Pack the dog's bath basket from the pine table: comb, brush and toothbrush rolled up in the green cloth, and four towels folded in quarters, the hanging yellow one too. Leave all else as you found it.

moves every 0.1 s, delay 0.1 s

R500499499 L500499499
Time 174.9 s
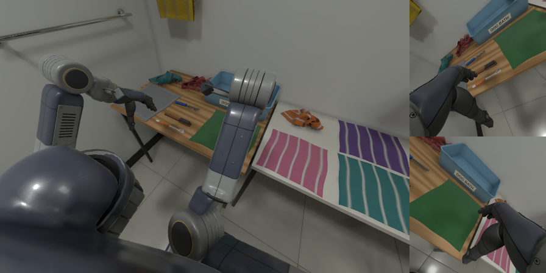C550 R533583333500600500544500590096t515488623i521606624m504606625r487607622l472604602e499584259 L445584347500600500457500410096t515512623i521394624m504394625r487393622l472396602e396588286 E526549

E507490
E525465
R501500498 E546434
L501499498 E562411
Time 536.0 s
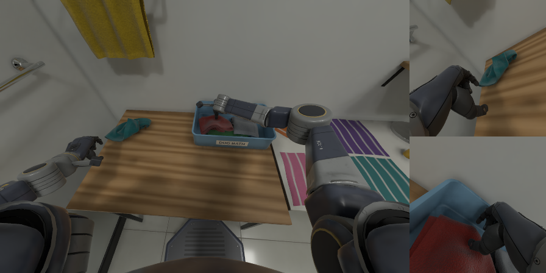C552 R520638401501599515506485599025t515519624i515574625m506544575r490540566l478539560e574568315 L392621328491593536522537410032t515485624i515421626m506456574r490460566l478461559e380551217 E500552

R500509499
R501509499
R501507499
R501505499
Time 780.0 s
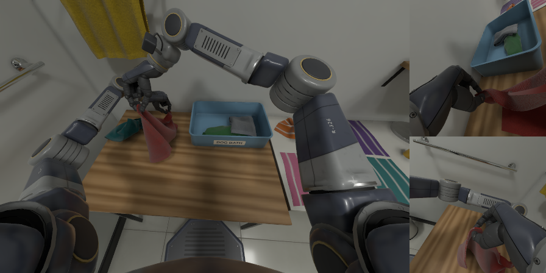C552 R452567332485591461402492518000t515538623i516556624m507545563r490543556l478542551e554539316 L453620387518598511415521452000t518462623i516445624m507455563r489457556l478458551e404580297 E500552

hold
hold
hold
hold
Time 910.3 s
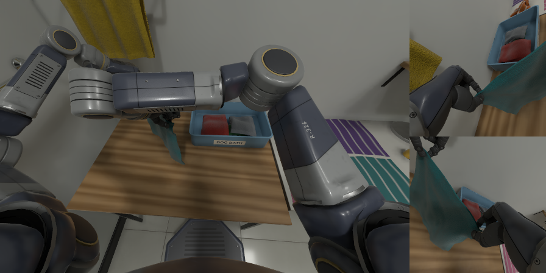C552 R472581328510599507541490591000t516539624i517556625m506545563r490543556l478542551e533533311 L435580374504599512423511437000t515462623i516446624m507455563r490457556l478459551e388557284 E500552

hold
hold
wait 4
R500502498 L500502498
R499505497e498497498 L499505497
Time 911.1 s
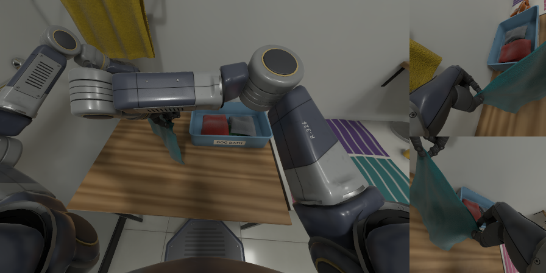C552 R472581328510599507541490591000t516539624i517556625m506545563r490543556l478542551e533533311 L435580374504599512423511437000t515462623i516446624m507455563r490457556l478459551e388557284 E500552

R498507496e496495497 L497506496
R497506494e495496497 L496506495
R494505493e493499497 L494506493
R492505492e491502497 L493505492500500501500
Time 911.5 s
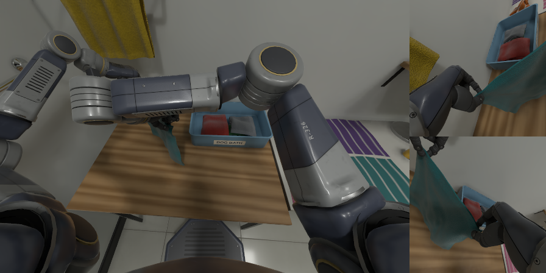C552 R471584327511599507541490591000t516539624i517556625m506545563r490543556l478542551e531532310 L433583373504599512423510437000t515462623i516446624m507455563r490457556l478459551e387559283 E500552

R490505490499500500500e488500495 L490504490
R489505488e487500494 L488504488499500501500
R487505487499500501500 L488505487
R487506488 L488506488
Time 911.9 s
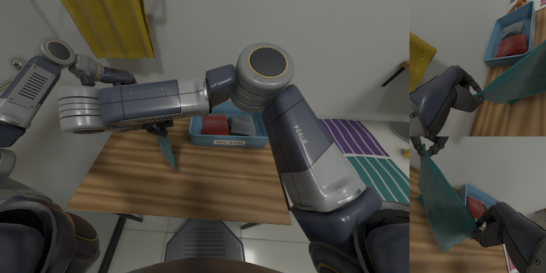C552 R466586323511599506541490591000t516539624i517556625m506545563r490543556l478542551e526532308 L428585369503599512423509437000t515462623i516446624m507455563r490457556l478459551e385561279 E500552

R488507489499500501500 L488507489499500501500
R489508489499500501500 L489508489499500502500e496502491
R490509490498500501500 L489509489499500502500e496503490
R490511489498500501500 L490510489499500502500e496504489
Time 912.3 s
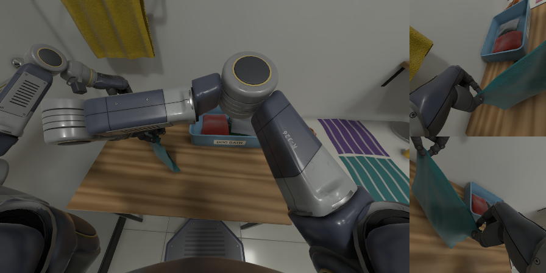C552 R460589318509599504541492591000t516539624i517556625m506545563r490543556l478542551e521534306 L423589364501599510423507437000t515462623i516446624m507455563r490457556l478459551e382563274 E500552

R489512489498500501500e488504494 L490512489498500502500e497505491
R489512490e488502493 L489512490e497506491
R489513489498500501500e488503493 L489513490499499501500
R489515489498500502500e489505494 L489514489499499502500
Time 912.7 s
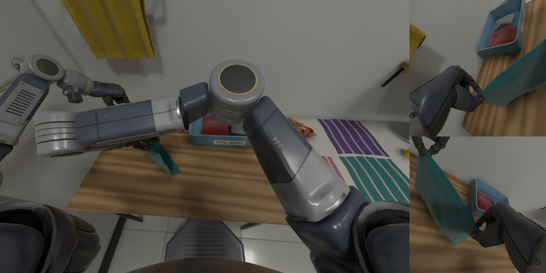C552 R455595314508600501541495591000t516539624i517556625m506545563r490543556l478542551e516537304 L418594360499600508423504437000t515462623i516446624m507455563r490457556l478459551e381565269 E500552

R490516490e488505493 L490515489498500502500
R490516490498500501500e488506493 L490517490498500502500
R490517490498500501500 L489518490
R489519489498500501500 L489518490499500502500
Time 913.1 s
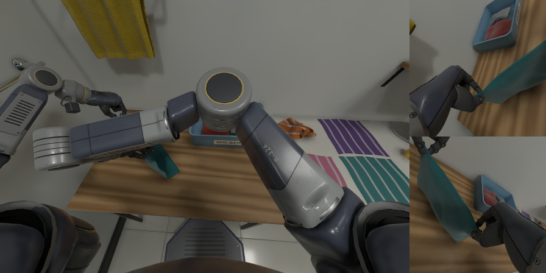C552 R450602310507600498541499591000t516539624i517556625m506545563r490543556l478542551e511539301 L412602355496600506423501436000t515462623i516446624m507455563r490457556l478459551e380568265 E500552

R490520490498500501500 L490519490
R490520490 L490519490499500502500
R490521490499500501500 L490521489499500502500
R490520490498500502500 L491520490499500501500e500508492
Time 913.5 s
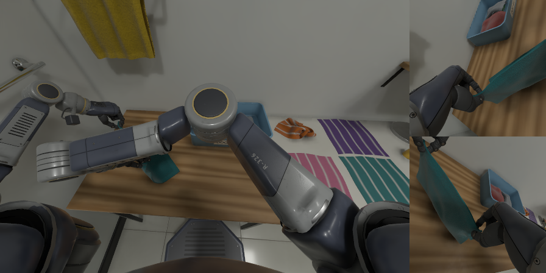C552 R445611306506600496541502591000t516539624i517556625m506545563r490543556l478542551e506545298 L407610351494600505423498436000t515462623i517446624m507455563r490457556l478459551e379573260 E500552

R495512493 L494512494499500501500
R499503498
L502499499
hold
